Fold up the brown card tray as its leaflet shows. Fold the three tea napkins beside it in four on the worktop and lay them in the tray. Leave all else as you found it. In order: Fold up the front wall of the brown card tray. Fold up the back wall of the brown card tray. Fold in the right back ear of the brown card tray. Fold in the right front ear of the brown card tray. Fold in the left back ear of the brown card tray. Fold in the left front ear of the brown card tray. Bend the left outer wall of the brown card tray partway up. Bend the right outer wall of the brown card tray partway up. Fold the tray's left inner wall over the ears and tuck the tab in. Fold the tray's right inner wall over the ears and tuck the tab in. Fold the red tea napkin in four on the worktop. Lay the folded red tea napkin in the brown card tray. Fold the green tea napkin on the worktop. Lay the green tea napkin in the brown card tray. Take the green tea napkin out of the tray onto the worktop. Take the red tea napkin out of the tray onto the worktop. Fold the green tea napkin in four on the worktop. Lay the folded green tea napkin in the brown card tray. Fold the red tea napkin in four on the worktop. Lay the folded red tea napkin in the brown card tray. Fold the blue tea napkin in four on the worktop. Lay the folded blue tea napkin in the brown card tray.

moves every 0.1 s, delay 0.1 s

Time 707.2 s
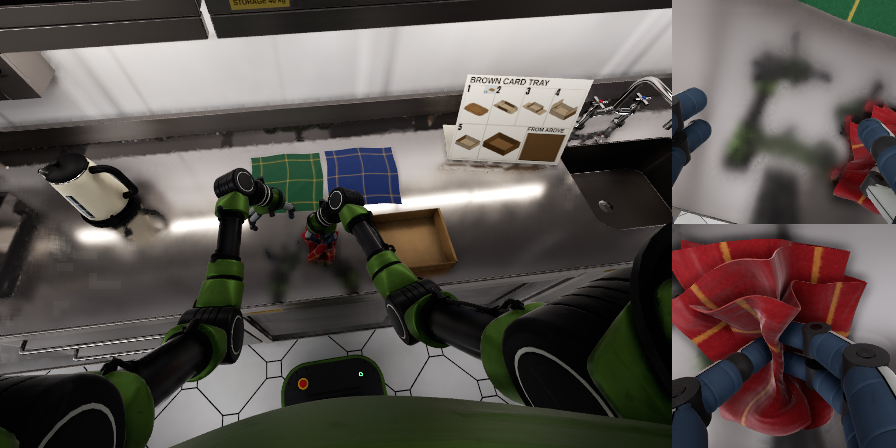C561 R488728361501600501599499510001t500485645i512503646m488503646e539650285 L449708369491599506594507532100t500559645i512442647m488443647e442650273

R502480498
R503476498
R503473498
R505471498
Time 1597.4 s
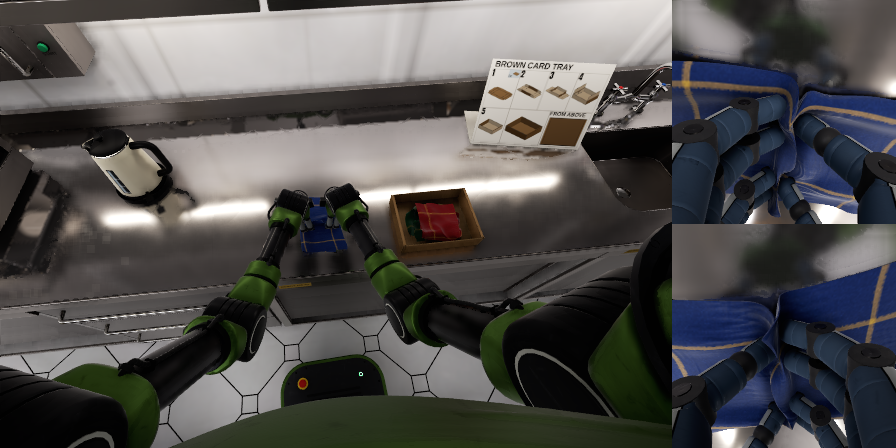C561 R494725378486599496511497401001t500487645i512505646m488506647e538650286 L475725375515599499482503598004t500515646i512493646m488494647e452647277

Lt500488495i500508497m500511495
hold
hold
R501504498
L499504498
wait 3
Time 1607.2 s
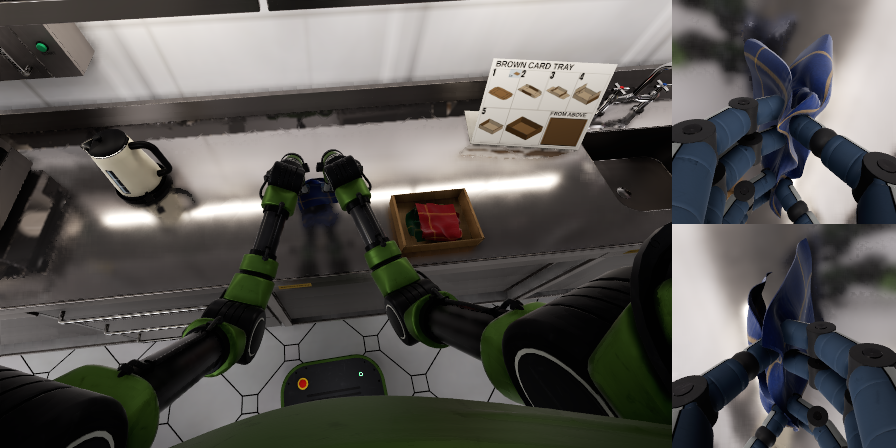C561 R492693394483596524510526404000t500489645i512505646m488506647e539650285 L473693392511596527483475595000t500511644i512493646m488496647e452648275

hold
hold
L500499498
hold
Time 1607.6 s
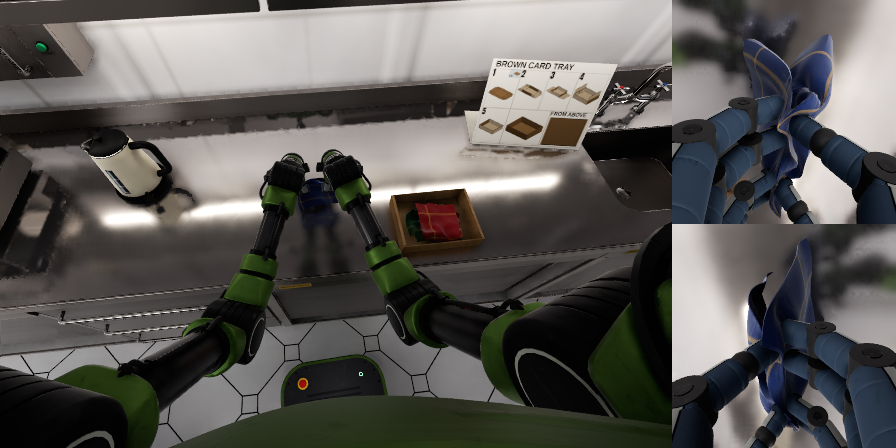C561 R492696391483596524509526404000t500489645i512505646m488506647e538653282 L474696389511596527484475595000t500511644i512493646m488496647e451651273

hold
R501501498501500501500 L500502497501500500500
R501504497502500501500 L500505496502500500500
R501506495503500501500 L501507495503500500500
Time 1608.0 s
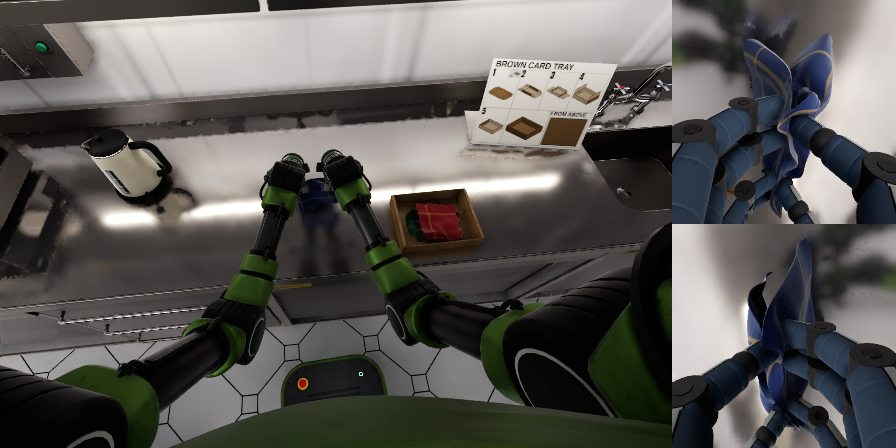C561 R492696391483595524509526404000t500489645i512505646m488506647e538653282 L474696389511596527484475595000t500511644i512493646m488496647e451651272

R501508494504500501500 L501508494504500500500
R501508493504500501500 L501508493505500501500
R501509492505500501500 L501509492505500501500
R501509491505500500500 L501509490505500501500
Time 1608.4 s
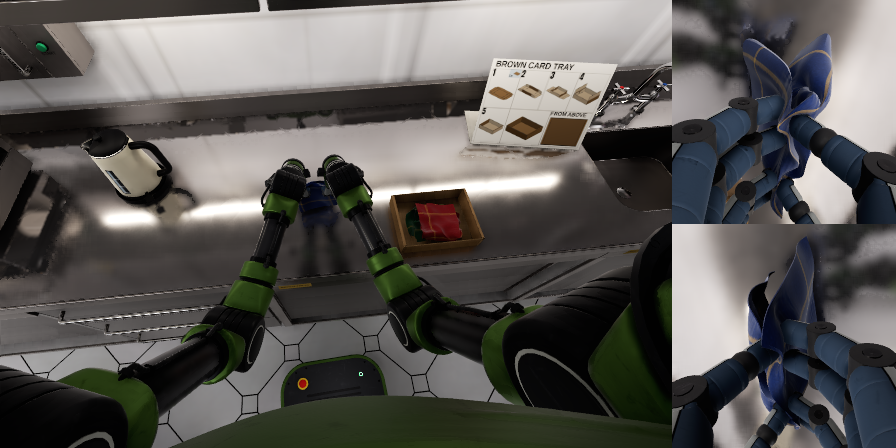C561 R493699390481594528509530405000t500489645i512505646m488506647e540654279 L474699387511594531484471594000t500511644i512493646m488496647e451652270

R501510490505500500500 L501509490505500500500
R501510489505500501500 L501510488505500500500
R502511487506500501500 L501511487505500500500
R502511484506500501500 L502511484506500501500
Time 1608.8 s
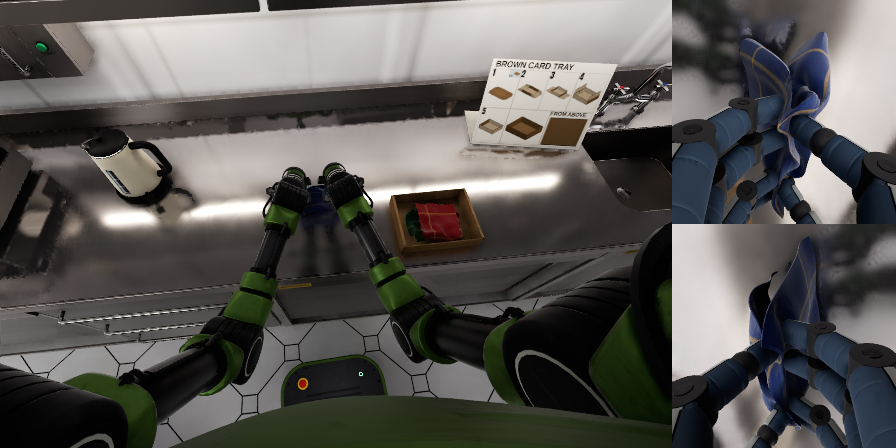C561 R493702387481593533509535407000t500489645i512505646m488506647e541655275 L474702385510593536484466593000t500511644i512493646m488496647e450654265

R503510481507500501500 L502511480507500501500
R503510477507500501500 L503511477507500501500
R504511474507500501500 L503511474508500501500
R504512473508500501500 L503512473508500501500
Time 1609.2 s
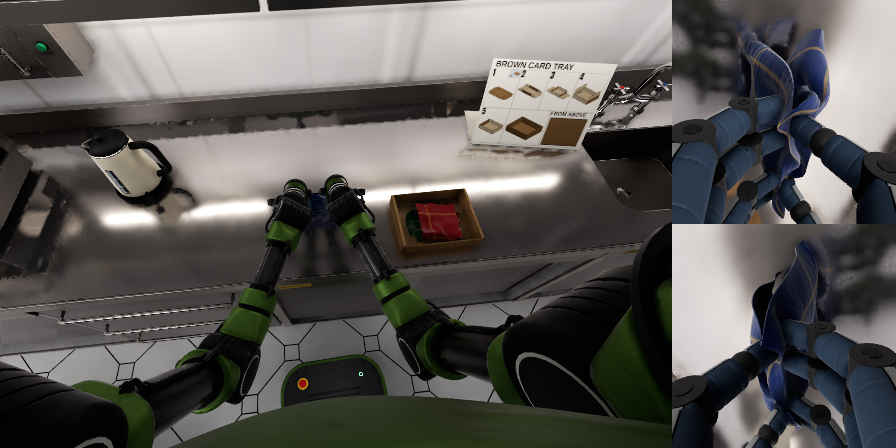C561 R494706382480590539509541409000t500489645i512505646m488505647e544657267 L475706379509590542485459590000t500511644i512493646m488496647e449656258

R504512473508500501500 L504512472508500501500
R504513473509500501500 L503513473508500501500
R504513474509500501500 L503514474509500501500
R504514475510500501500 L503514475509500501500
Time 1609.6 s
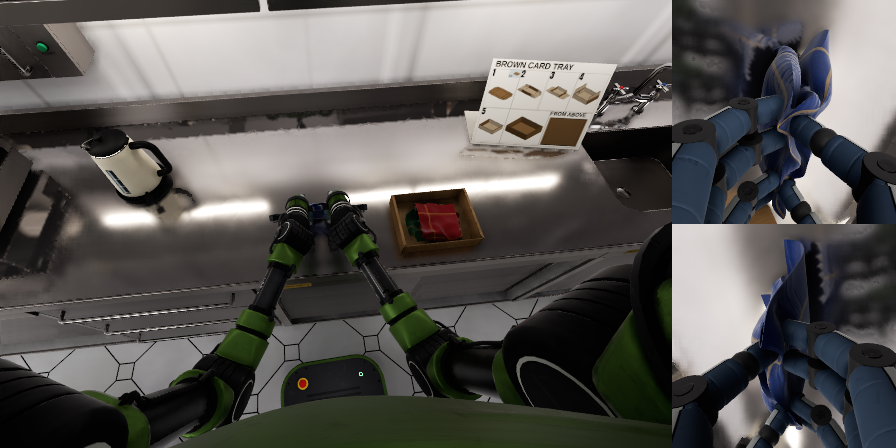C561 R494706377479586547509549413000t500489645i512505646m488505647e549655262 L476707374508586550484451586000t500511644i512493646m488496647e447655251

R504514476510500501500 L503513476510500501500
R503514477509500501500 L503513476509500502500
R503513478509500502500 L502513478509500502500
R503513479509500502500 L502513479509500501500
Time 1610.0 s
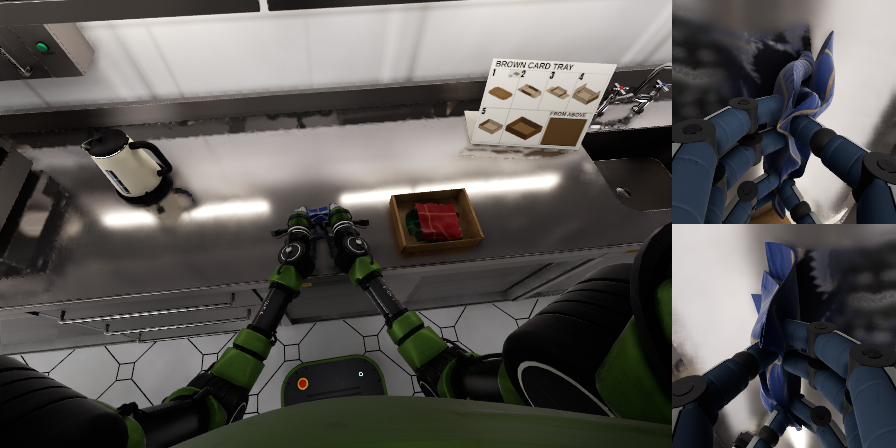C561 R495711370478580555508558419000t500489645i512505646m488505647e553656254 L477711367507581558485443581000t500511644i512493646m488496647e445656243

R503513481509500501500m500490496 L502513481509500501500
R503511483508500501500 L502512482508500501500
R502510484508500501500 L502511484508500501500
R502510486507500501500 L501510485507500501500
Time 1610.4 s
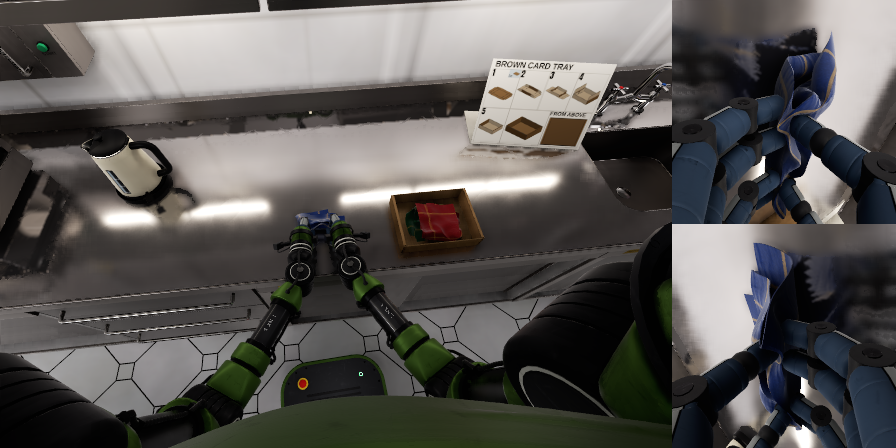C561 R496715365477575562508565424000t500489645i512505646m488505647e556656250 L477715362505575565486436575000t500511644i512493646m488496647e443656238

R502509487507500501500 L501509487507500501500
R502508489507500501500 L501508488506500501500
R502507490506500501500 L501507490506500501500
R501506492506500501500 L501506492505500500500
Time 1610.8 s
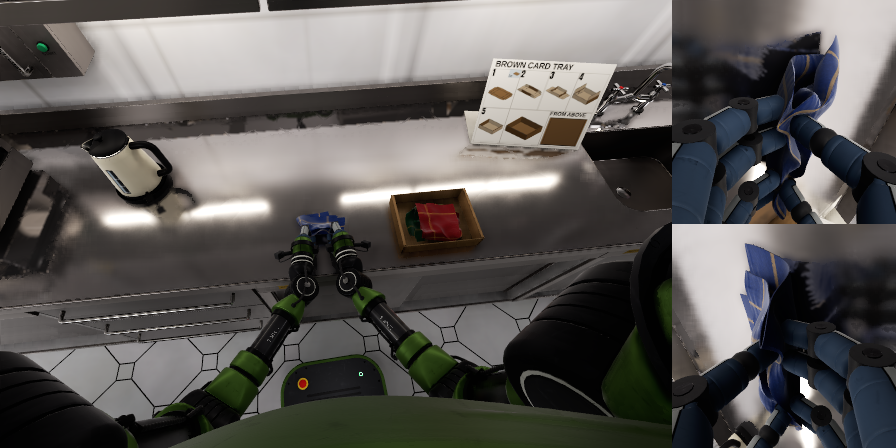C561 R496717361476571566507570429000t500489645i512505646m488505647e558655248 L478717358505571570487431571000t500511644i512493646m488496647e442656236

R501505493505500501500 L501506493505500500500
R501505494 L500505494504500500500
R501504494503500500500 L500505494504500501500
R501504495503500500500 L500504495
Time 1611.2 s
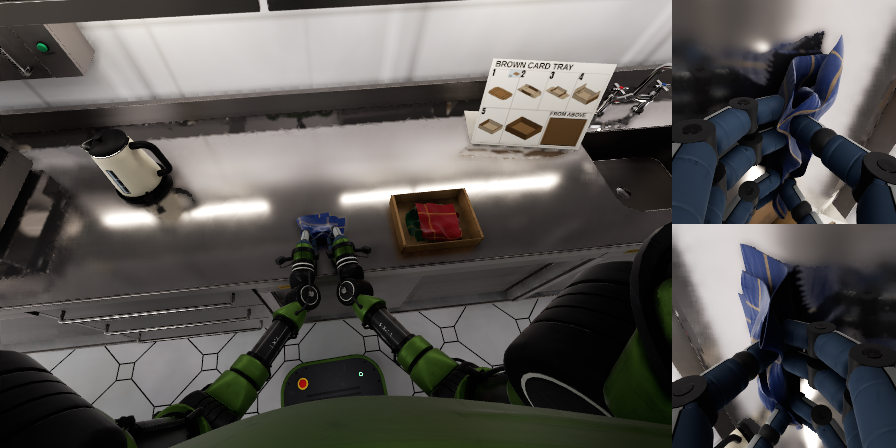C561 R497719359475566570506574433000t500489645i512505646m488505647e558655247 L478720356505567574487427567000t500511644i512493646m488496647e442656235

R501504495503500500500 L500504495503500501500
hold
hold
hold
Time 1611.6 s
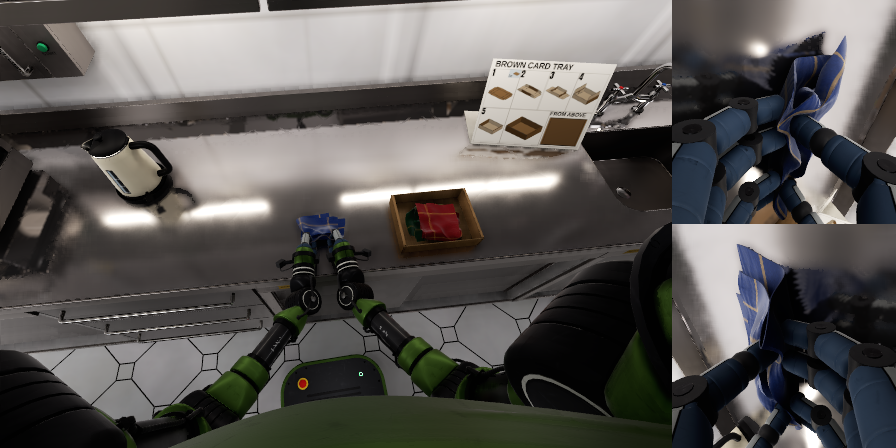C561 R497721358475565572507575435000t500489645i512505646m488505647e559655247 L478721355504565576488425565000t500511644i512493646m488496647e442656235

hold
Ri500492497
Rt500506497i500497498m500496497 Lt500495498i500503498m500503498
Rt500497499i500507500m500507499 Lt500503500i500494499m500492499
Rt500491500i500514500m500514499 Lt500509501i500488500m500485500
Rt500489501i500514500m500514500 Lt500511501i500488500m500485500
Rt500493501i500509501 Lt500507501i500492501
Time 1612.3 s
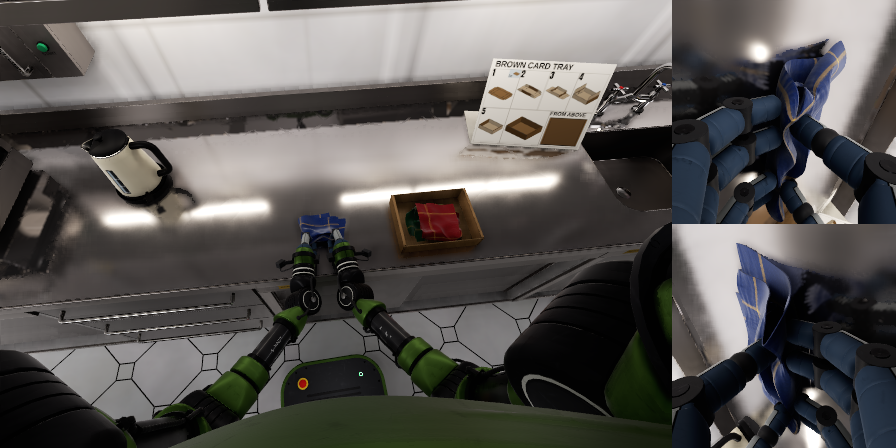C561 R497721358475564572506576435008t500486644i512511646m488511646e559655247 L478721355504565576488425565008t500514644i512488646m488490646e442656235

Rm500504501 Lm500496500
hold
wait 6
L500498499
R500499498
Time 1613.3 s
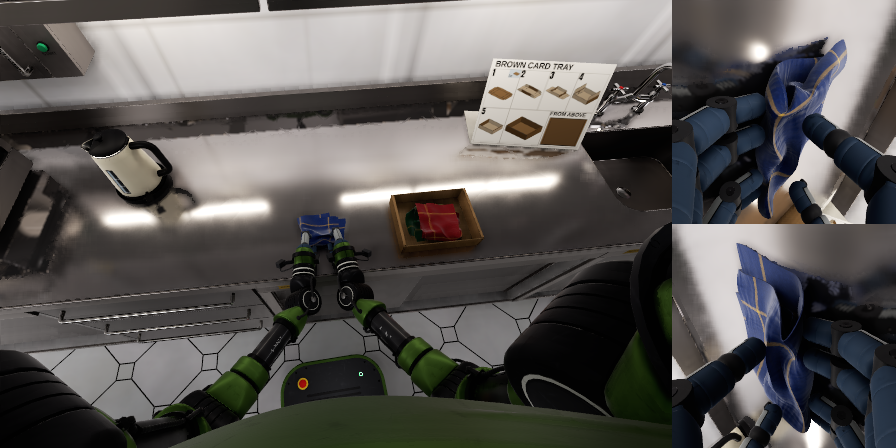C561 R497721358475564572506576435024t500479645i512520647m488520647e559655247 L478721355504565576488425565024t500521645i512480647m488480646e442656235

hold
R500498498
hold
hold
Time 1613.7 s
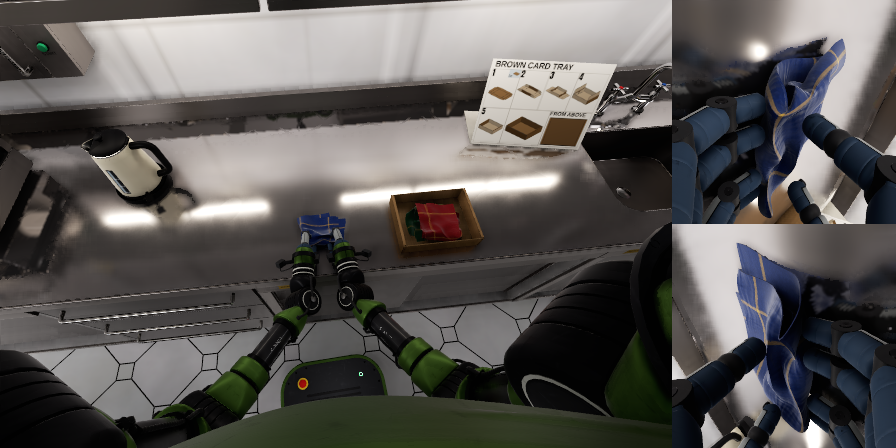C561 R497721358475564572506576435024t500479645i512520647m488520647e559655247 L478721355504565576488425565024t500521645i512480647m488480646e442656235

R500499499501500500500
hold
hold
hold
